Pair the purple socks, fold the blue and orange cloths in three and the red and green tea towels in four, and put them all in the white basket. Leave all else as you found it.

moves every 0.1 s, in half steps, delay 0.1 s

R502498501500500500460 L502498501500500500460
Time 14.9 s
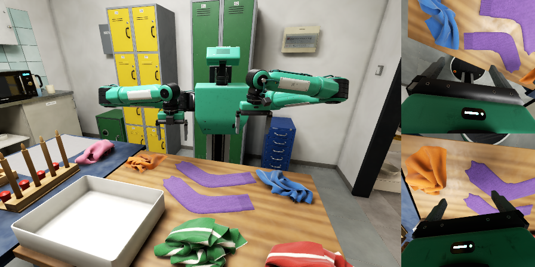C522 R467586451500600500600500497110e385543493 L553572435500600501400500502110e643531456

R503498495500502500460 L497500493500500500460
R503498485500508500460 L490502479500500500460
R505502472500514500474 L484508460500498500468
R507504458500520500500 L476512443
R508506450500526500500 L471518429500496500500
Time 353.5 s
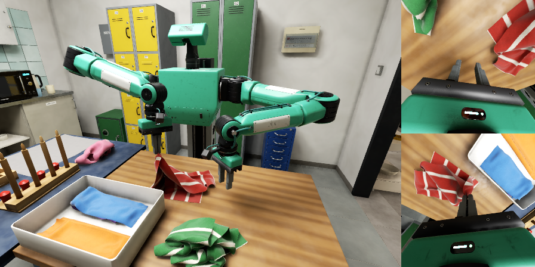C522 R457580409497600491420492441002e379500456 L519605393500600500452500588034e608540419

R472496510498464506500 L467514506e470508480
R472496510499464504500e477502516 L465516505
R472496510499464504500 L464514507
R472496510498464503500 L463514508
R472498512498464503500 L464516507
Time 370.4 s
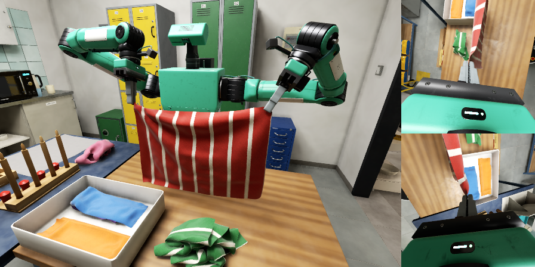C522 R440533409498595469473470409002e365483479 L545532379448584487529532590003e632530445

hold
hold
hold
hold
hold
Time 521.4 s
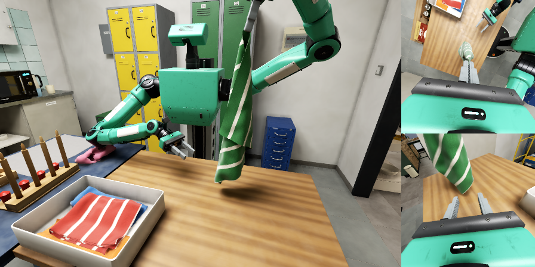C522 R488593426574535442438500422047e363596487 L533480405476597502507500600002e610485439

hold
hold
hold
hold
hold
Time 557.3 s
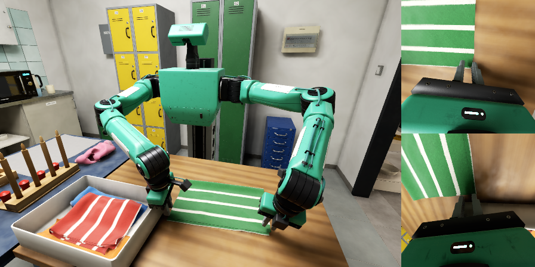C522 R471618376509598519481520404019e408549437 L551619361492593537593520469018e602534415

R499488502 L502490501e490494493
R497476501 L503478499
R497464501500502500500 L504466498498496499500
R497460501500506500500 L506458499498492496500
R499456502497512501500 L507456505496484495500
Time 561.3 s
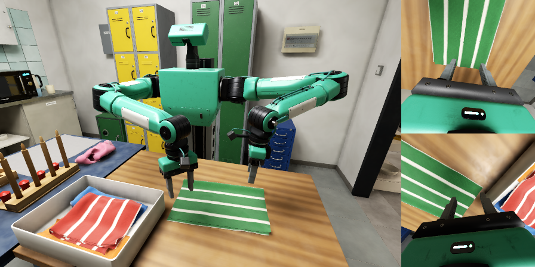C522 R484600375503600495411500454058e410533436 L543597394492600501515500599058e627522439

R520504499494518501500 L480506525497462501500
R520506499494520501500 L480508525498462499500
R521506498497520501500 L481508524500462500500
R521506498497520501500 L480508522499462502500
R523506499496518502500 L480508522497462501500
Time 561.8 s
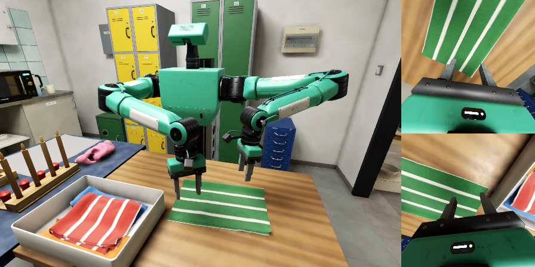C522 R489601374501600491405499469058e415533435 L539600400492600497483502598058e626522438

R520506499496518502500 L481508524498462499500
R521506498496518499500 L481508524498462499500e484492484
R521508498496520499500 L482510522497462501500e486492485
R523508499496518499500 L481510521498462503500
R524508500494516501500 L482510519497462505500
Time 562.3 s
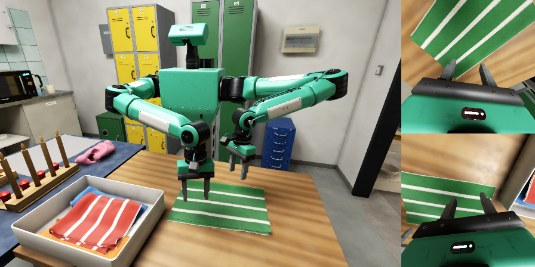C522 R496604373499599487401497488058e423534435 L533603405494599492446504584058e623521434

R524510497494516501500 L485512519497462505500
R526510498496516499500 L485512519497462505500
R524510497496516499500 L483512517497462505500
R526512498496516499500 L483514517497464505500
R527514497496516499500 L483518517497464505500e485502483
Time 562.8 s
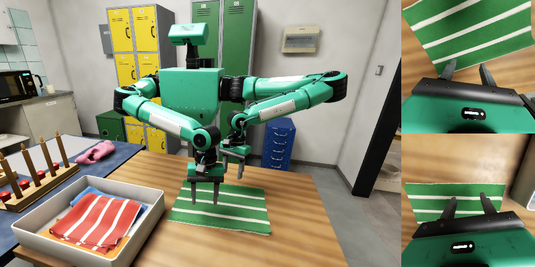C522 R502607371496599484400496501058e429536434 L530606409494599487423503563058e621523432

R528516498494516498500 L483520517497462505500
R527520497494516498500 L481522516497462505500
R526524498496516499500 L480524515497462505500
R523526499496514499500 L481528514498468503500
R519526501496510499500 L483530510496474502500
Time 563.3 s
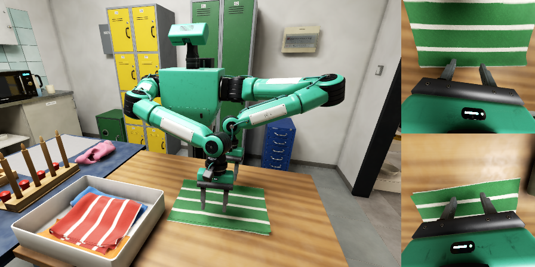C522 R510613370495598481401498516058e438539435 L525613413495598482406501533058e615525426

R513524502496506499500 L484526509497480501500
R509520501496504499500 L489518509497486501500
R503510502498502499500 L494510505497492501500
L498502503
hold
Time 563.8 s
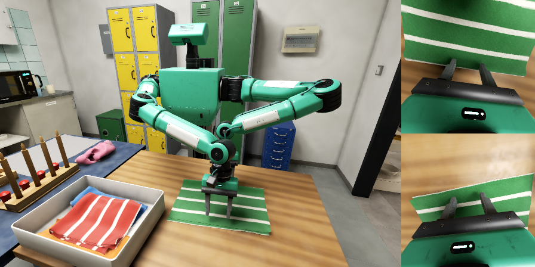C522 R513618370494598479402499521058e443543436 L522618414497598479402501520058e610529421

hold
R499502502 L499502502
R501506503 L499506502e495496497
R501510503 L499510502e493498495
R499512502 L499512502
R499514502 L499516502
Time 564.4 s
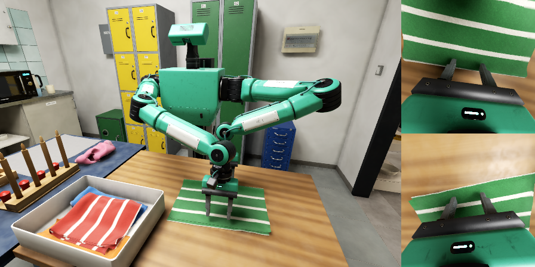C522 R513620370494598479402499521058e443544436 L522620414497598479402501520058e609528421

R499516502 L499516502
R498514503 L499516502
R498512503 L499512502
R498508503 L499508502
R499506504 L499506502e502514501
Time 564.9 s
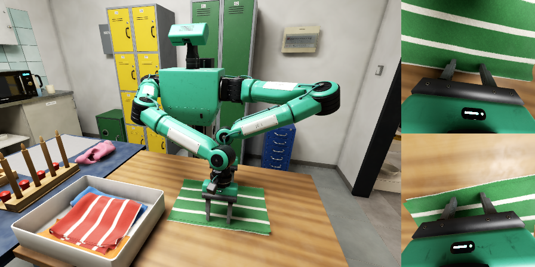C522 R513624370494598479402499521058e444547436 L522624414497598479402501520058e608531420

Le503514502
L501502503
L501502503501500498500
hold
hold
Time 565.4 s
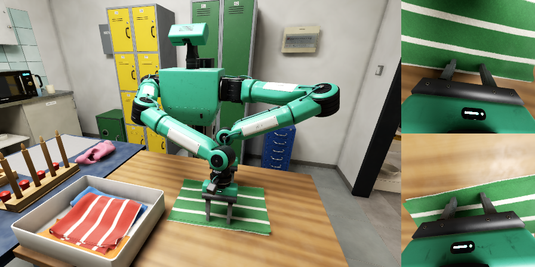C522 R513624370494597478402499521058e444547436 L522624414497598479402501520058e609532420

L501504503
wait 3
R499506502500500500486 L501504503501500498486
hold
R498506503
hold
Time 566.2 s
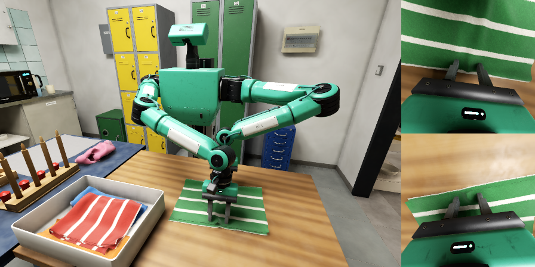C522 R513624370494597478402499521044e444547436 L522625414496598480402500520044e609532420

hold
hold
R498506503500500500490 L502504501498500499490
R498506503500500500490 L502504501498500499490
R499506502500500500491 L501504503499500497496
R499506502
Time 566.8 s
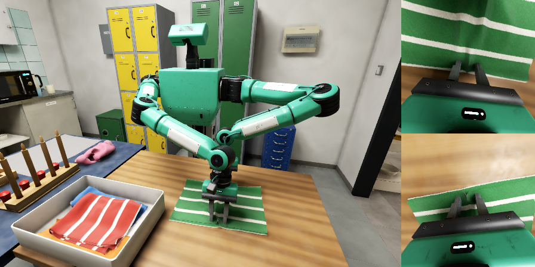C522 R513624370494597478402499521035e444547436 L522625414496598479402500520031e609533420

L501504503501500498497
L502504501501500498490
L502504501
L502504501500500500509
hold
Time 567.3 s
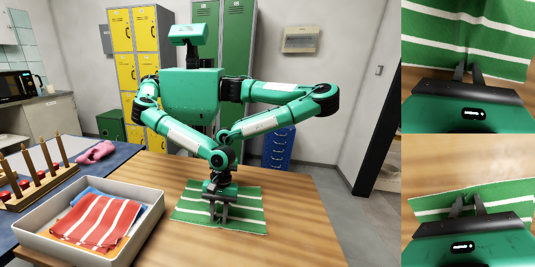C522 R513624370494597478402499521030e444547436 L522625414497598480402501520021e609532420

hold
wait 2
L499504502500502500492
L499502502501502503500
hold
hold
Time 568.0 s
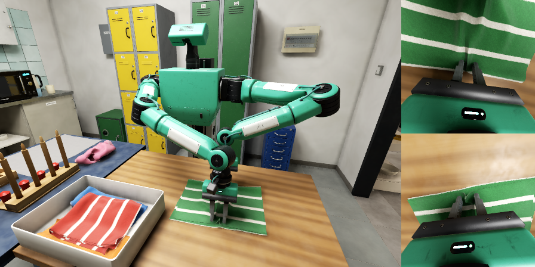C522 R513624370494597478402499521030e444547436 L522625414495598480402499520022e610533421

hold
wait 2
L501502503500500500490
hold
hold
L499502502
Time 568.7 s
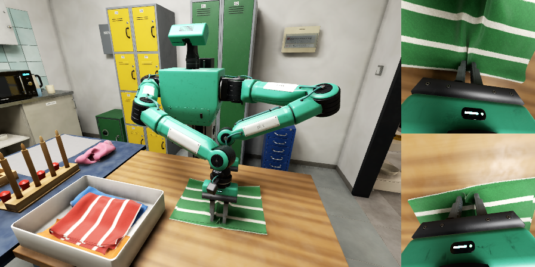C522 R513624370494597478402499521030e444547436 L522625414495598480402499520012e610533421

hold
hold
L499500502500500500494
L499500502500500500494
L499500502500500500495
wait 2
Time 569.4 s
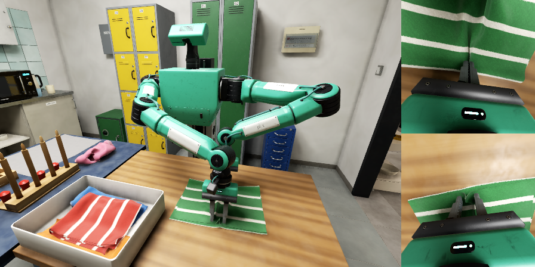C522 R513624370494597478402499521030e444547436 L522625414495598480402499520002e610533421

hold
L499494502
L499490502
L499484502
L498478499
L498478499501500498500
L497480501
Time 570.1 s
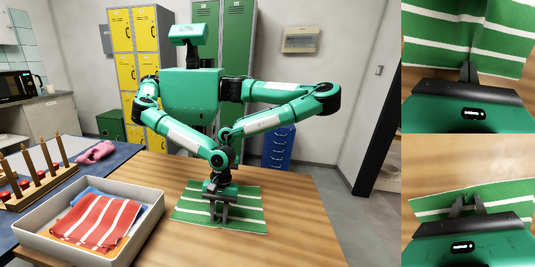C522 R513624370494597478402499521030e444547436 L522621414495598480402499520002e611531422

L497484501
L499488502498500499500
hold
L499496502
hold
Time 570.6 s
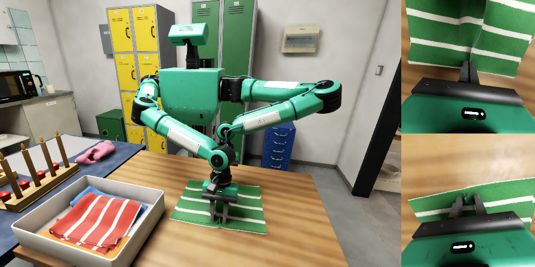C522 R513624370494597478402499521030e444547436 L522618414496598480402500520002e611530422

hold
hold
hold
L499500502
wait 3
R498508503
R498508503501500498500
hold
hold
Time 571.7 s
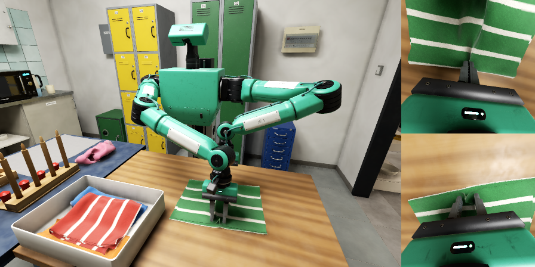C522 R513624370495597478402499521030e444547436 L522618414496598480402500520002e611530422

R499508502500500500490
hold
hold
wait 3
R498504503
R498498503
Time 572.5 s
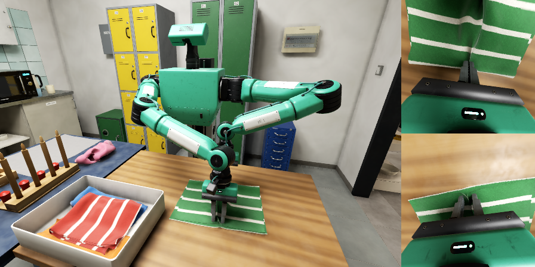C522 R513624370495597478402499521020e444547436 L522618414496598480402500520002e611530422

R499492502
R498488503 L499498502
R499490504
hold
hold
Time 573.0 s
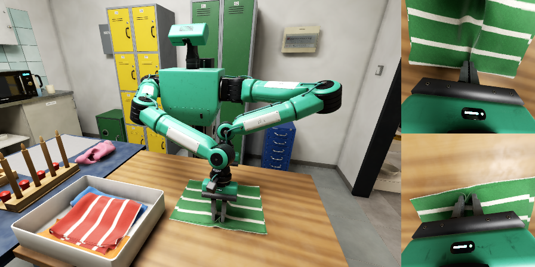C522 R513623370495597478402499521020e443546436 L522618413496598480402500520002e611530422

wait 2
R497496501500500500538
R495494497
R493494493500498500500
R492496490
R491498489
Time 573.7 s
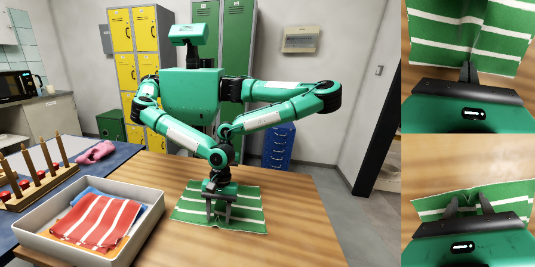C522 R512622369495598479402499520058e444546436 L522618413496598480402500520002e611530422

R489498488498498499500
R491500489
R491502489
R495502494
R495500497
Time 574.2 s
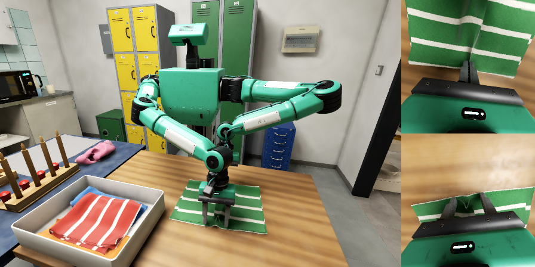C522 R510623365496597478402500519058e444547436 L522618413496598480402500520002e611530422

hold
hold
hold
R499500502
R499504502
R499506502
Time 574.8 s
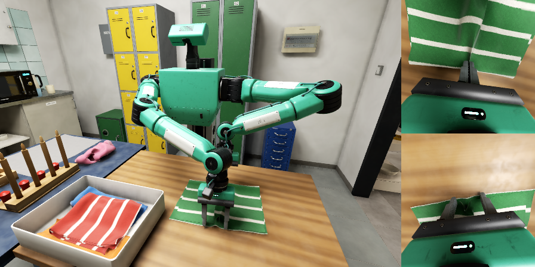C522 R510624364496597478402500519058e444547436 L522618413496598480402500520002e611530422

R499508502
R499508502
R499510502
hold
hold
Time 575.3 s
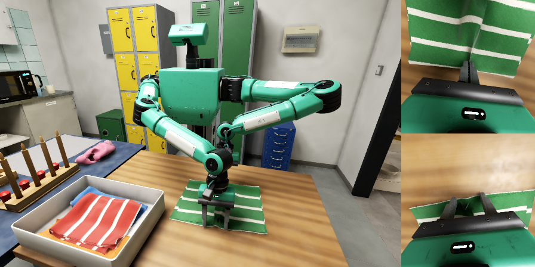C522 R510624364495597478402499519058e445548437 L522618414496598480402500520002e611530422

R499510502500500500490
hold
R499510502
R499510502500500500497
hold
hold
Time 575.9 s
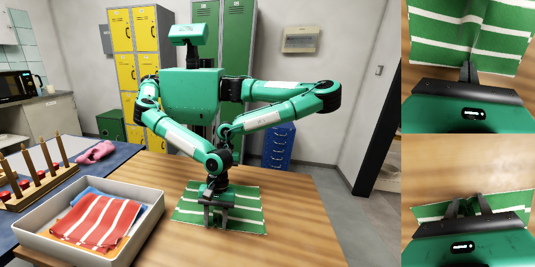C522 R510624364495597478402499519046e446548437 L522618414496598480402500520002e611530422

hold
hold
R498510503498500499490
hold
hold
hold
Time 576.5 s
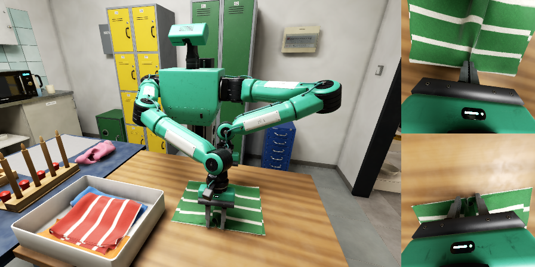C522 R510624364495597477402500519036e445548437 L522618414496598480402500520002e611530422

hold
hold
R498510503503500499490
hold
R499508502500500500500
R499508502500500500497
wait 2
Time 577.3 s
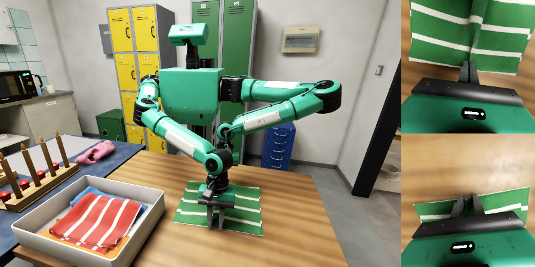C522 R510624364495598479402499519024e446548437 L522618414496598480402500520002e611530422

hold
hold
L499498502
R498508503498500499490
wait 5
R501506503500500500492
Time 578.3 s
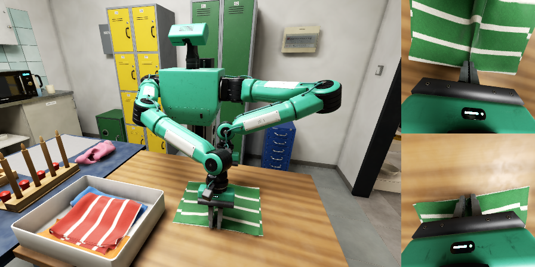C522 R510624364496597478402500519015e445548437 L522618414496598480402500520002e611530422

R501504503500500500493
R499504504500500500495
hold
R498504503
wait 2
R498504503500500500490
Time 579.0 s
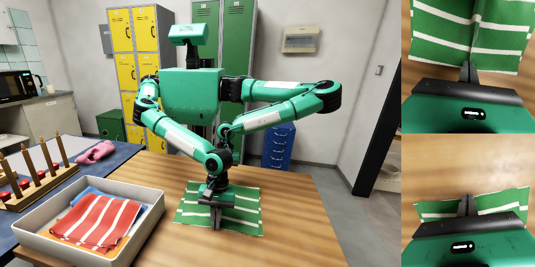C522 R510624364496597478402500519004e445548437 L522618414496598480402500520002e611530422

hold
hold
R498498503 L499496502
R498492503 L499494502
R498484503500502500500 L499492502
R499476504 L499488502
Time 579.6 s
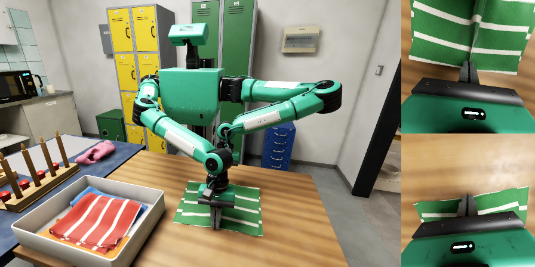C522 R510623364496597478402500519004e445548436 L522618413496598480402500520002e611530422

R499470504 L499484502
R498470503500502500500 L499482502500502500500
R498468503 L499480502
R499468504 L499480502
R499468504501502498500 L498480503
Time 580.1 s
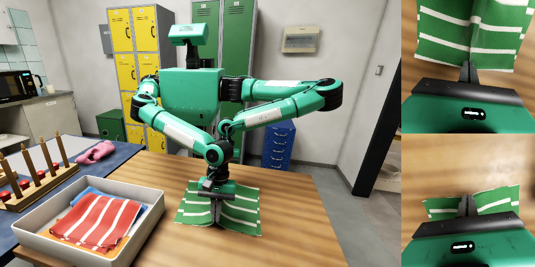C522 R510616364495597478402500520004e444544436 L522614413496598480402500521002e612528423

R499470504 L498478503
R498468503500504500500 L499474502500502500500
R498468503 L499474502
R499472504 L499476502
R499478504 L498478503
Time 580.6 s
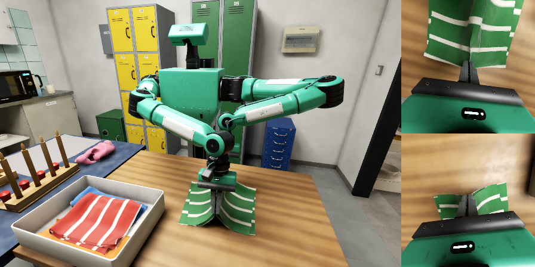C522 R510608364495598478403500522004e442538435 L522607413495598480403500522002e614525425

R499482502498502499500 L498482503
R499486502 L498488503500502500500
L499494502
R498496503
hold
hold
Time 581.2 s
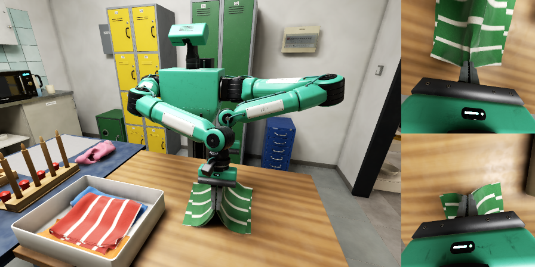C522 R510605364495597478403500523004e442537435 L522605413495598480403500523002e614525425

hold
R499488502 L499488502e499490502
R497478501 L497478501
R497466498500502500500 L496466499501502498500
R495458497 L497458498
R492450494500502500500 L496450495501502498500
